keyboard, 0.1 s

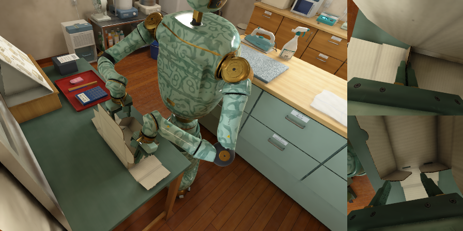R -171 705 652, 1 100 1, -72 2 -69, 73. L -71 749 451, -29 91 -28, -69 0 73, 2. Base. Camera 785, 9 71 70, 99 -12 0

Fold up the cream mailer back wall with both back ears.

R> a5 s5 x1 L> x2
